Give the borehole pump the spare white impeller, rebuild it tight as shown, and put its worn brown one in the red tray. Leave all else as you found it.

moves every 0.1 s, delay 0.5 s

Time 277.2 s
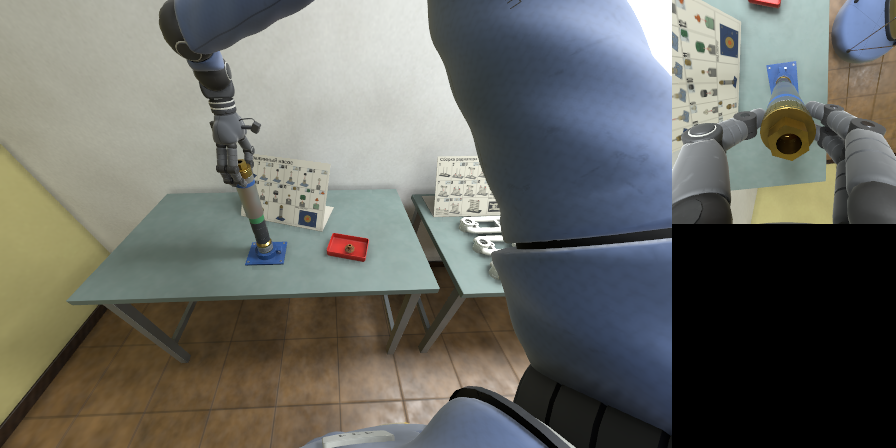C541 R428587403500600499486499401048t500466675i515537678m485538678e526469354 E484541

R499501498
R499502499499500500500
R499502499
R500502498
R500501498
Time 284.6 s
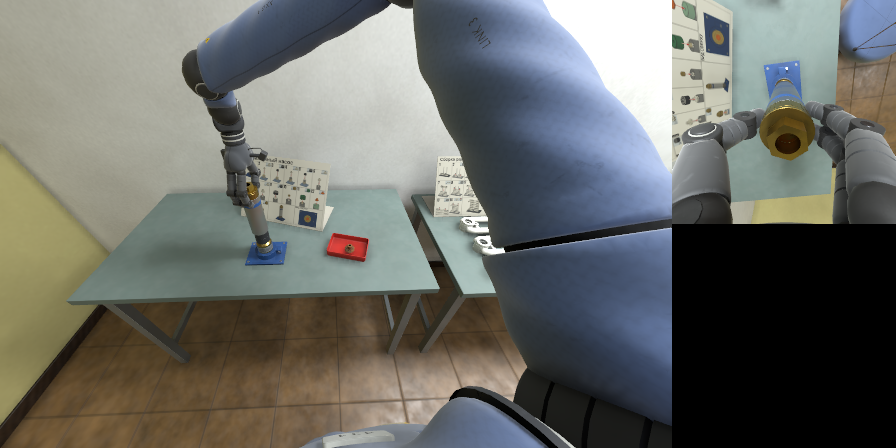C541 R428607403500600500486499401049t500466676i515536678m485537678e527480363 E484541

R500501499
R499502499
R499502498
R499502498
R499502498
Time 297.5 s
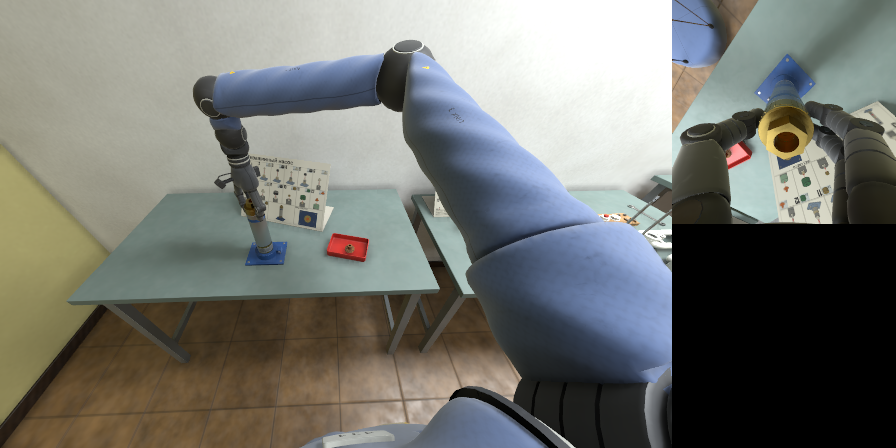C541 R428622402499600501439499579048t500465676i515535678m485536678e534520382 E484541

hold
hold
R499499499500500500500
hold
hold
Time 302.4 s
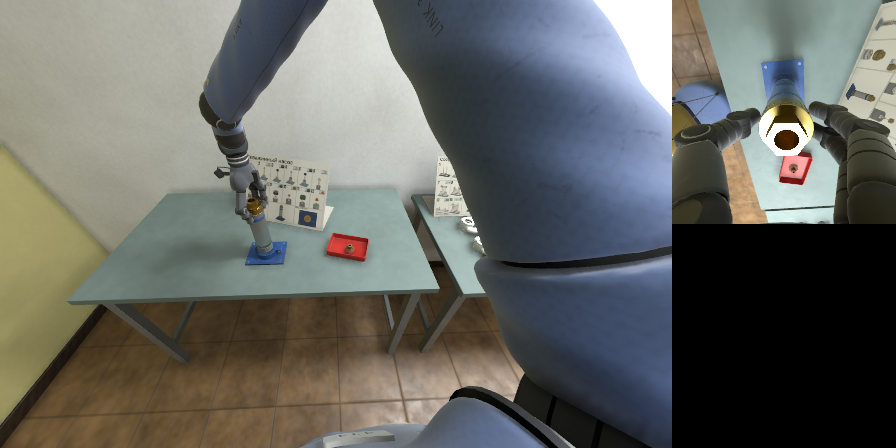C541 R428621402500600500510500599062t500457676i515542678m485542678e507469347 E484541

hold
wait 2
R499500498t500504500i500495499m500495500e502506507
R499501498500499500500e504508510
R499501499t500504500i500495500e502507507
Rt500504500i500501500m500495500e499505503
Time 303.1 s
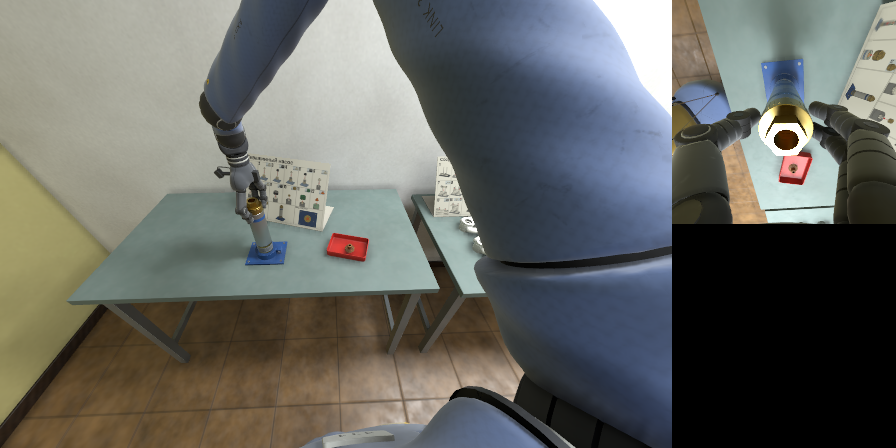C541 R428621402500600500511500599062t500457676i515542678m485542678e507468347 E484541

Rt500504500
R499498498500503500500t500505499i500495499
R499499498500520500500t500517496i500485497m500486497e510513515
R499499499500540500500t500529490i500475494m500475493
R499499499500550500500t500531489i500474493m500472492
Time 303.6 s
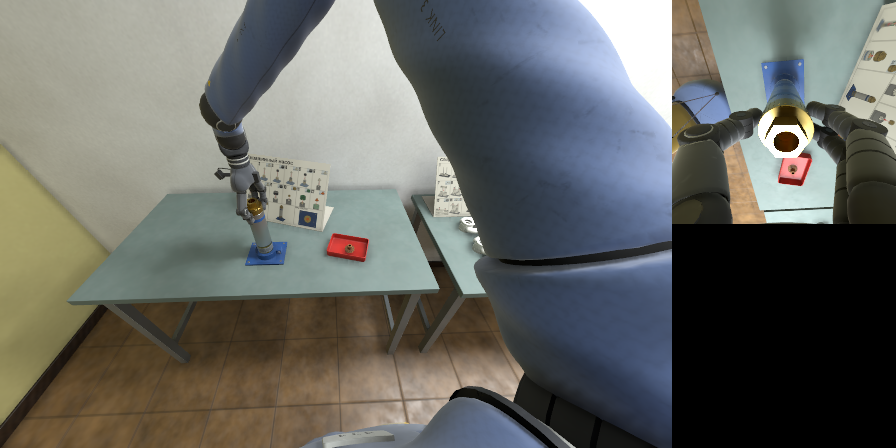C541 R428622402500600500510500599055t500461676i515538678m485538678e509470349 E484541

R499499499500552500500t500533488i500473493m500471492
R499499499500550500500e508516514
R499499499500545500500
R499498498500542499500
R500498499500544500500
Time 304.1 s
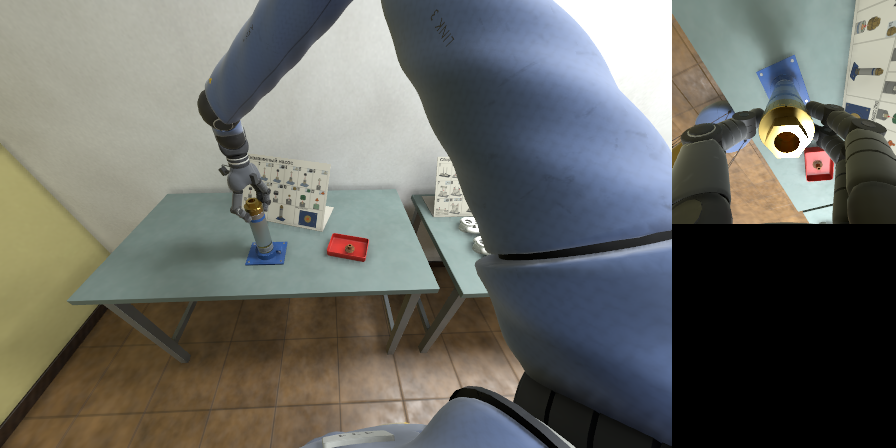C541 R428622402500600500548500588049t500465676i515536678m485536678e513474354 E484541

R500499499500549500500e509519515
R500499499500551500500
R500499498500551499500
R500498498500551499500
R500498498500551500500
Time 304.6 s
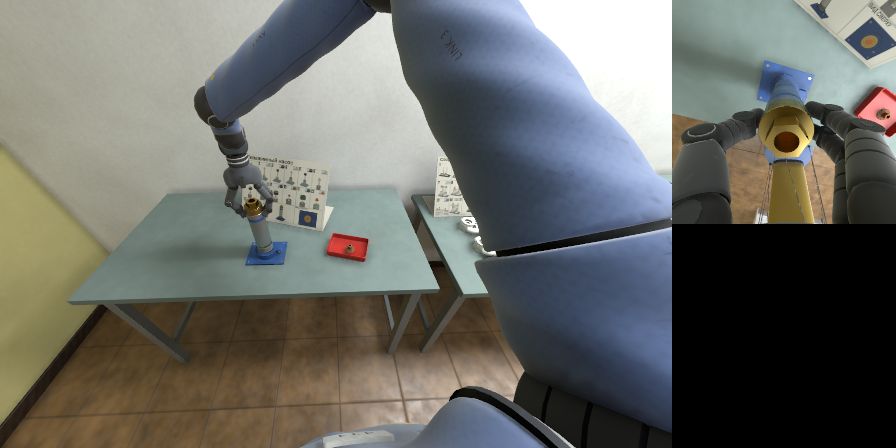C541 R427622403500600500599500517049t500465676i515536678m485536678e519481362 E484541

R501499498500550500500e507520511
R501498498500550500500
R500498498500550499500
R500498498500549499500
R501498497500550500500e504519509
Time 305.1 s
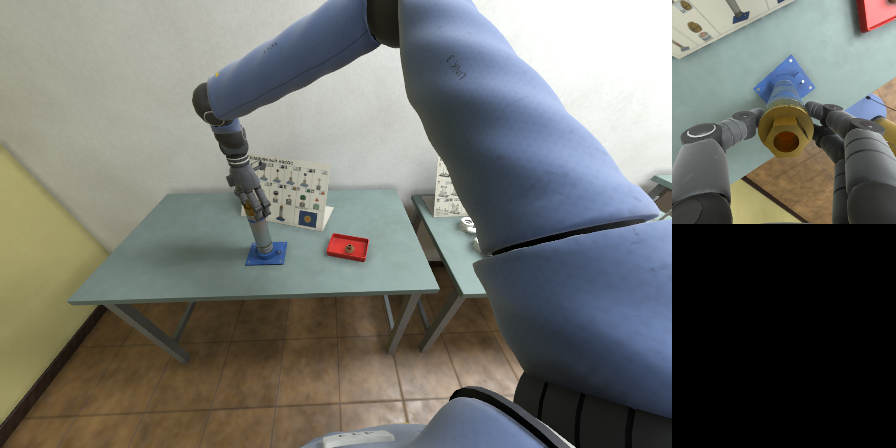C541 R428622403500600500562500422049t500464676i515536678m485535678e527494371 E484541

R501498497500549500500
R501498497500549500500
R500498497500549499500e501519507
R500498497500549499500
R500498497500549500500e501517506
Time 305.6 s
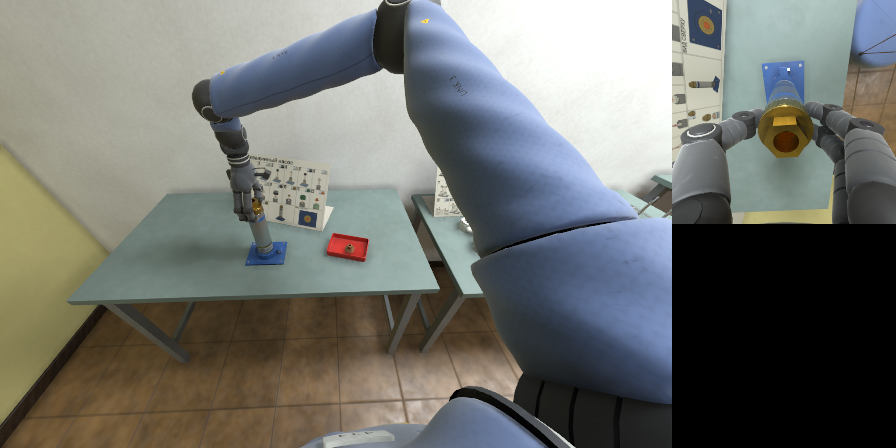C541 R428622403500600500482500402049t500464676i515535678m485535678e530502375 E484541

R500498497500549500500
R500498497500548499500
R500498497500548499500e499514504
R499498497500547500500
R499498497500547499500e498510502
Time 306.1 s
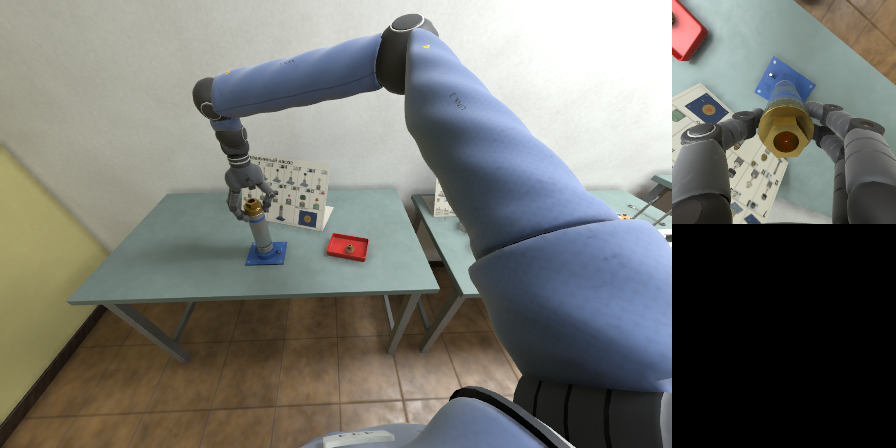C541 R428622403500600500410500457049t500464676i515536678m485535678e532511379 E484541

R499498497500545499500e496506501
R499498497500542499500e497506501
R500498498500531500500
R500498498500513500500
R500498498500503499500
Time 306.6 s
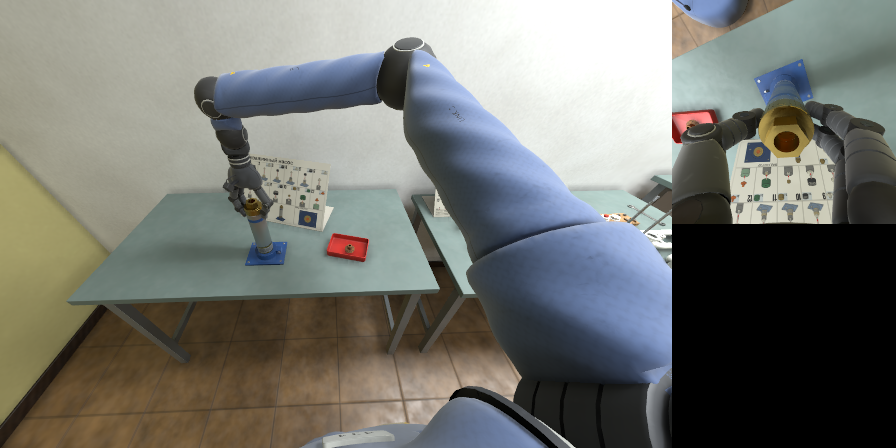C541 R428622402499600500411499545049t500465676i515536678m485536678e534519381 E484541

hold
R499499498500500500500
hold
hold
hold
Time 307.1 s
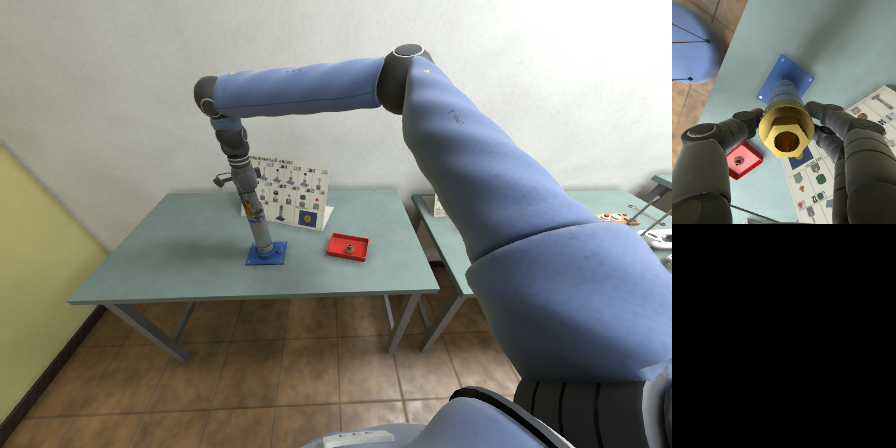C541 R428622402499600500447499585049t500465676i515536678m485536678e535521382 E484541

hold
R499499499500500500500
hold
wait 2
R500498498500498499500t500522494i500482496m500481495e497498499
Rt500505499i500496499m500495499e496494498
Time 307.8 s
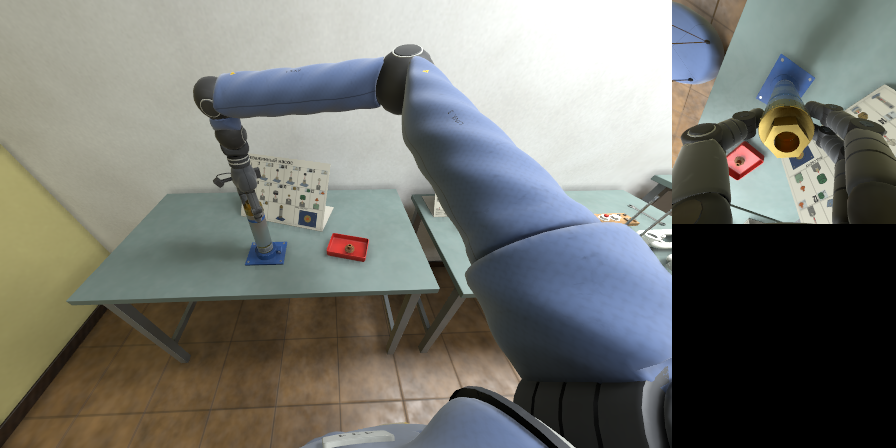C541 R428622402499600501448499585049t500465676i515536678m485536678e534521382 E484541

R500498498499498500500t500499500i500501500m500501500
R500498498499496500500t500498500i500502500m500502500e498494498
R500498499500481500500t500497500i500503500m500503500e495486495
R499497499500465500500t500495500i500504500m500504500
R500497498500457500500t500495500m500504500e496486495
R500498499500453500500i500502500m500502500
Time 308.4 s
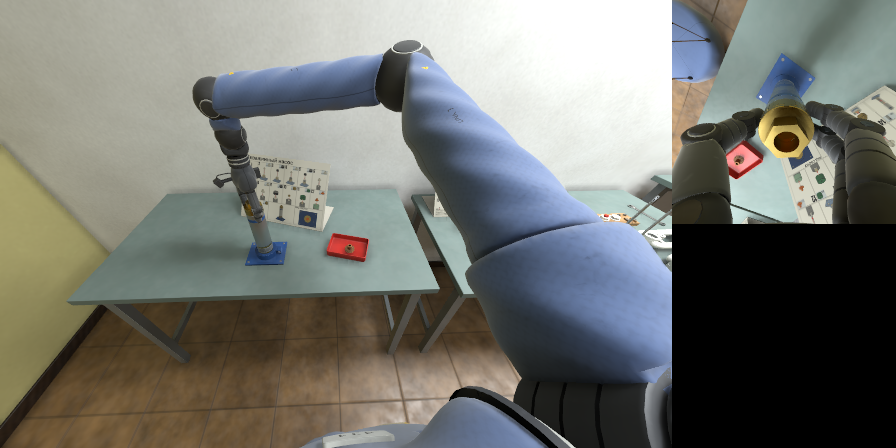C541 R428622402500600500446500584052t500463676i515538678m485537678e534520382 E484541

R500498500500451500500
R500499500500451500500e495487495
R499499499500451500500
R499498499500451500500e494485493
R499499499500452500500
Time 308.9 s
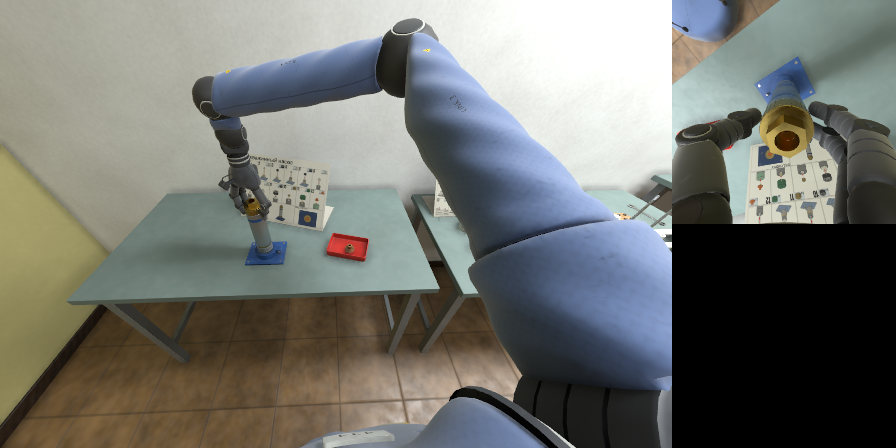C541 R428622402500600500411500545062t500458676i515542678m485542678e533513380 E484541

R499498500500453501500e493486493
R499499500500457501500
R499498499500459500500e496495497
R498499499500457500500
R498499499500452500500
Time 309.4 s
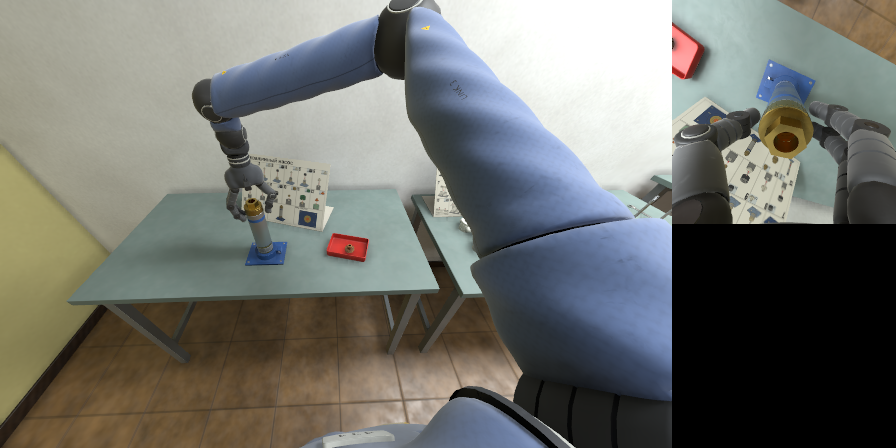C541 R428622403500600500416500446063t500457676i515542678m485542678e530502375 E484541

R499498498500450500500e490484490
R498498498500450500500
R498498498500449501500e489483489
R499499498500450501500
R499498499500450500500
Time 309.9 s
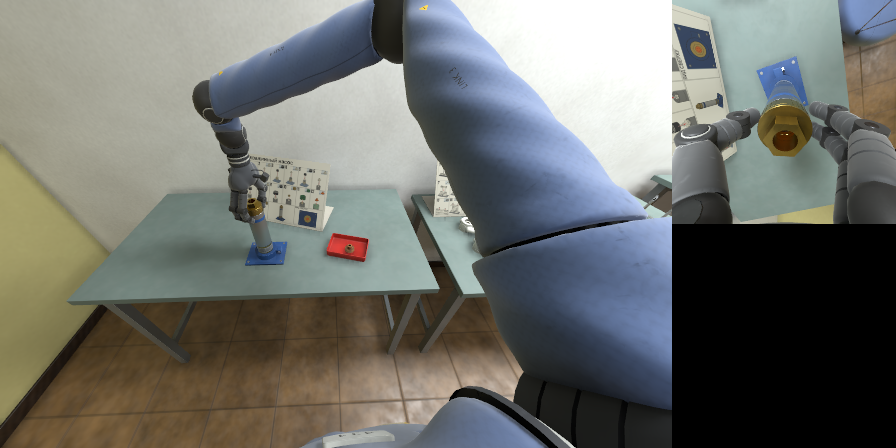C541 R428622403500600500476500403063t500457676i515542678m485542678e528498373 E484541

R499499499500447500500e486484486
R498498498500446501500
R499498497500447501500
R500499497500447500500e484484484
R500499498500447500500
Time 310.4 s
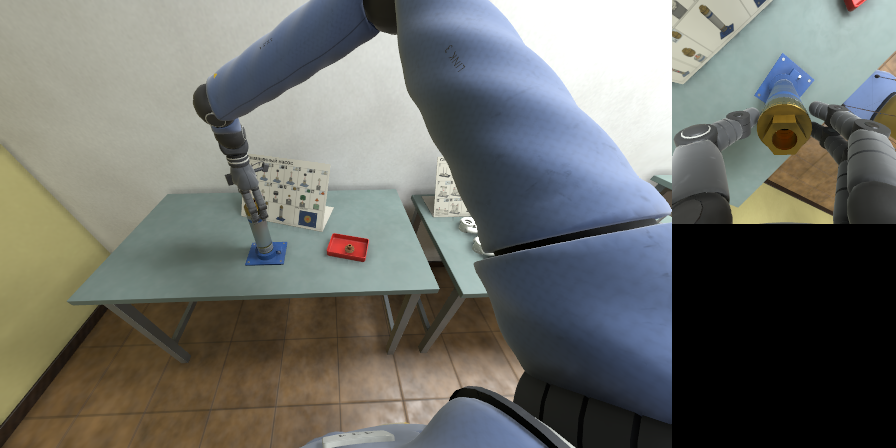C541 R428622403500600500566500425063t500457676i515542678m485542678e523487366 E484541

R499498498500447501500
R500498499500448501500
R500499498500449500500
R500499498500450500500
R500499498500452500500e493499495
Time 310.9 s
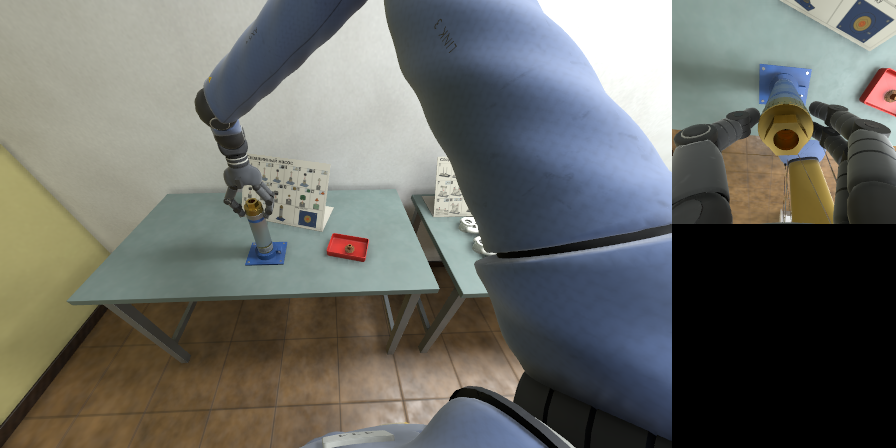C541 R427622402501600500598499518063t500457676i515542678m485542678e515477357 E484541

R501498499500459500500e501504503
R501499499500477500500
R499499499500494500500
hold
hold
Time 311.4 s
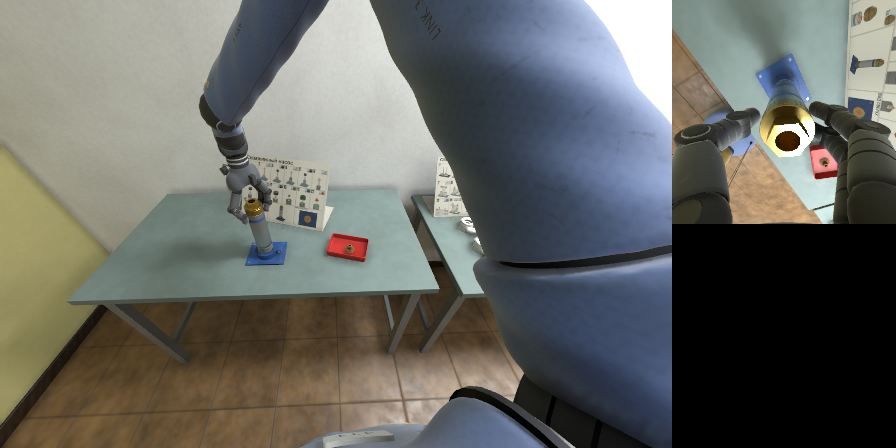C541 R428622402500600500540500592063t500457676i515542678m485542678e507469348 E484541

hold
R500500500500499500500t500501500i500498500m500498500e502506506
Rt500505500i500495500m500495500e504508509
R500500500500499500500m500495500
Rt500505500i500495500m500494500
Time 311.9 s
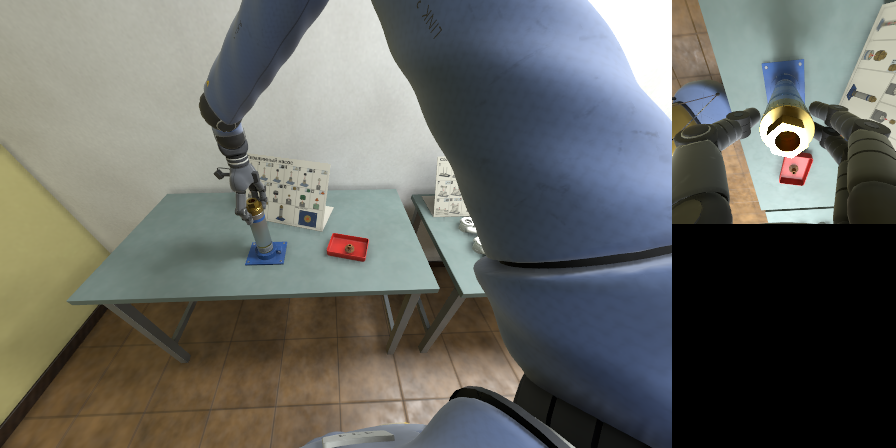C541 R428622402500600500511500599063t500457676i515542678m485542678e507469348 E484541

Rt500501500i500495500m500494500
R499498498500504500500i500499500m500499500
R499499498500520500500t500513497i500490498m500490497e511513515
R499499498500538500500t500526492i500481495m500480494
R500499499500548500500t500533488i500473492m500472491
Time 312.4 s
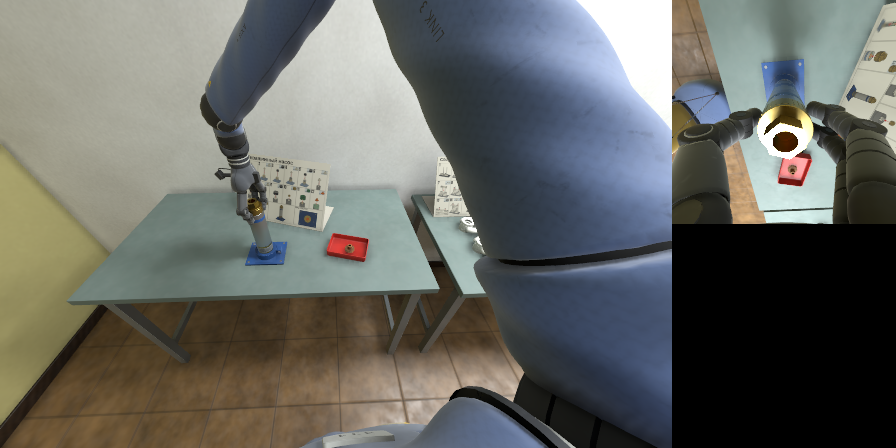C541 R428622402500600500510500600055t500460676i515538678m485538678e508470349 E484541

R499499499500552500500
R499499498500553499500t500533488i500473492m500472492
R499498499500552499500
R499498499500553500500
R500498499500553500500e509521515
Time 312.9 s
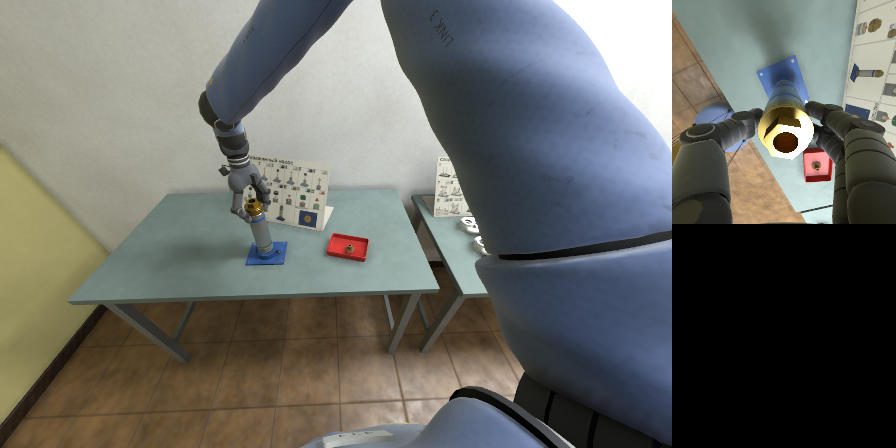C541 R428622402499600500547500588050t500464676i515536678m485536678e513474354 E484541

R500498499500553499500
R500498499500552499500
R500498499500552500500
R500498499500551500500
R500498499500550499500e503519510
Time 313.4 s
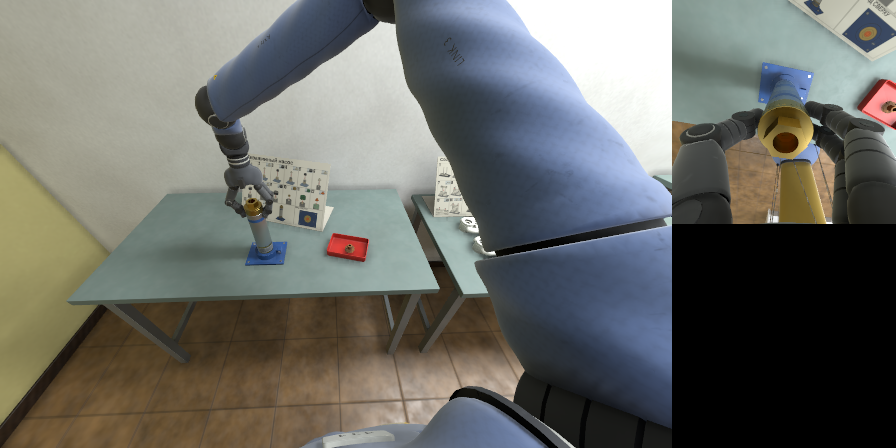C541 R428622403499600500600501507049t500464676i515535678m485535678e522484364 E484541

R500498498500546499500
R500498498500542499500e501513506
R500498499500543499500e501511505
R500498498500546500500
R501498498500549500500e504517508
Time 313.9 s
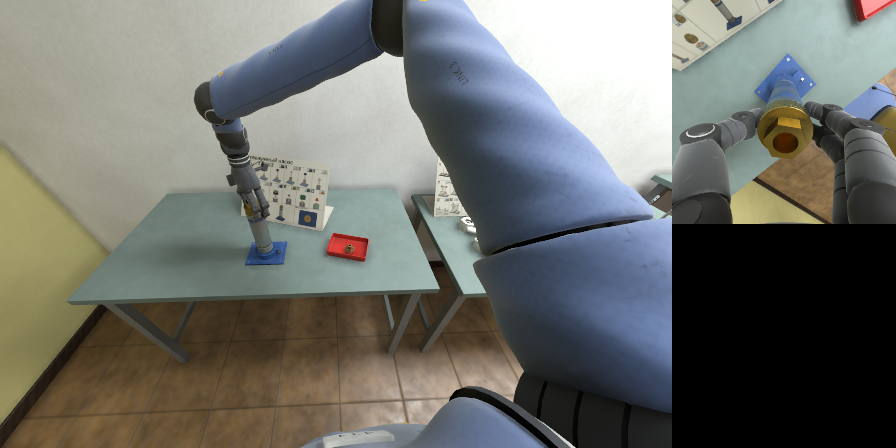C541 R428622403499600500561500421049t500464676i515535678m485535678e528495371 E484541

R501498499500550500500
R500498498500550499500
R500498498500550499500e501518507
R500498498500548500500
R500498498500548500500
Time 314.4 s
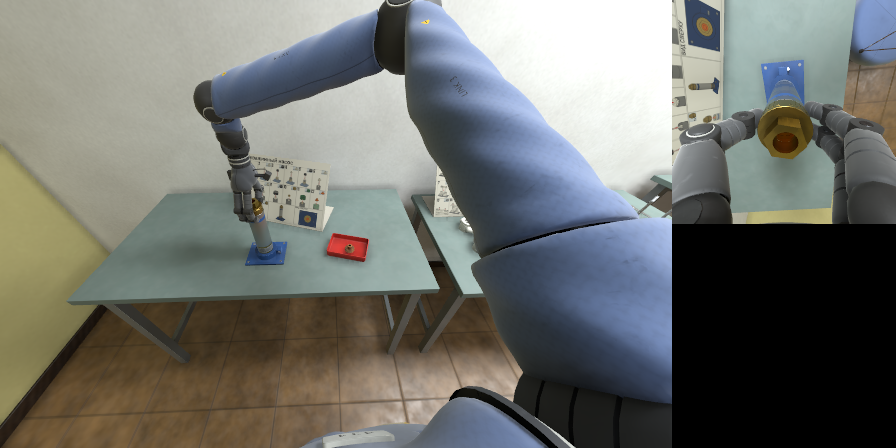C541 R428623403499600500479500402049t500464676i515535678m485535678e530502375 E484541

R501498498500548500500e500516505
R500498498500548499500
R500498498500548499500
R500498498500543500500e500513504
R500498498500525500500
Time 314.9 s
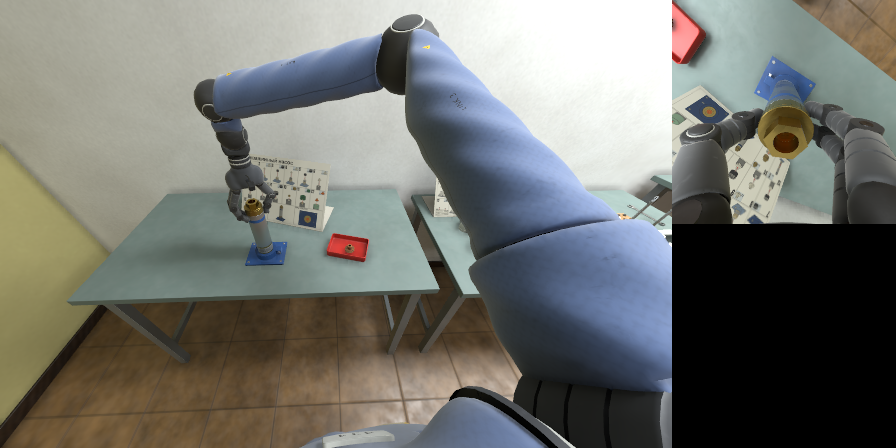C541 R428623403499600500409500459049t500464676i515535678m485535678e533511379 E484541

hold
hold
R500498499500500500500
R500498499500503500500e497498499
R501498499500505499500e496493497
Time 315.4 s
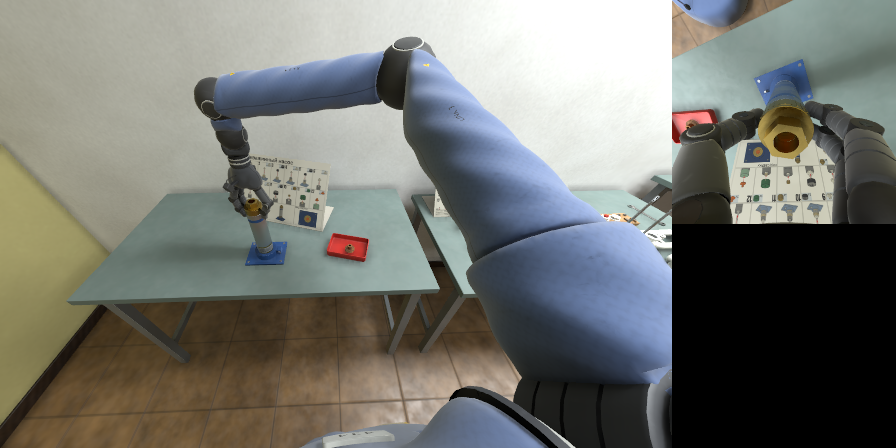C541 R428623402499600500409499541049t500464676i515535678m485536678e534519381 E484541

R500498498500506499500e496493497
R500498498500507500500e497494498
R500498499500507500500e497494498
R500498499500506500500e496492497
R500498498500507499500
